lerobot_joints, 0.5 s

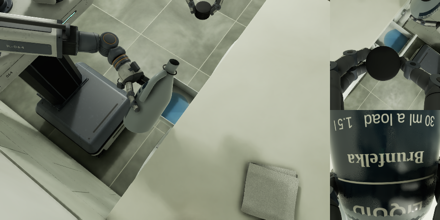R joints -43 69 25 -91 -59 -20, 586 43 1020, 94 -29 -17, 13 77 -62, 126, tips 0 -72 146, 12 73 146, -12 73 146. L joints 29 109 138 31 -104 15, 582 326 1189, 28 -41 -87, -82 -57 1, 38, tips 0 26 145, 12 -28 146, -12 -31 146. Torso joints 711. Camera 806 -176 1777, -20 28 -94, 81 59 0
{"right_j1.pos": -42.9, "right_j2.pos": 69.1, "right_j3.pos": 25.3, "right_j4.pos": -91.4, "right_j5.pos": -58.7, "right_j6.pos": -20.4, "right_grip.pos": 100, "right_thumb_x.pos": 0.0, "right_thumb_y.pos": -72.1, "right_thumb_z.pos": 146.4, "right_index_x.pos": 11.5, "right_index_y.pos": 73.0, "right_index_z.pos": 146.0, "right_middle_x.pos": -11.5, "right_middle_y.pos": 73.3, "right_middle_z.pos": 146.1, "left_j1.pos": 28.9, "left_j2.pos": 109.0, "left_j3.pos": 137.6, "left_j4.pos": 30.6, "left_j5.pos": -103.6, "left_j6.pos": 15.0, "left_grip.pos": 31, "left_thumb_x.pos": 0.0, "left_thumb_y.pos": 26.2, "left_thumb_z.pos": 145.3, "left_index_x.pos": 11.5, "left_index_y.pos": -28.1, "left_index_z.pos": 145.7, "left_middle_x.pos": -11.5, "left_middle_y.pos": -30.6, "left_middle_z.pos": 145.9, "t1.pos": 711.4}

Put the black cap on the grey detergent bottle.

{"right_j1.pos": -40.6, "right_j2.pos": 71.9, "right_j3.pos": 24.1, "right_j4.pos": -89.9, "right_j5.pos": -50.7, "right_j6.pos": -13.5, "right_grip.pos": 90, "right_thumb_x.pos": 0.0, "right_thumb_y.pos": -40.3, "right_thumb_z.pos": 152.3, "right_index_x.pos": 11.5, "right_index_y.pos": 44.0, "right_index_z.pos": 151.3, "right_middle_x.pos": -11.5, "right_middle_y.pos": 44.5, "right_middle_z.pos": 152.0, "left_j1.pos": 28.1, "left_j2.pos": 110.6, "left_j3.pos": 127.3, "left_j4.pos": 29.3, "left_j5.pos": -100.7, "left_j6.pos": 22.8, "left_grip.pos": 19, "left_thumb_x.pos": 0.0, "left_thumb_y.pos": -0.7, "left_thumb_z.pos": 135.3, "left_index_x.pos": 11.5, "left_index_y.pos": -4.9, "left_index_z.pos": 138.6, "left_middle_x.pos": -11.5, "left_middle_y.pos": -9.7, "left_middle_z.pos": 140.1, "t1.pos": 711.5}
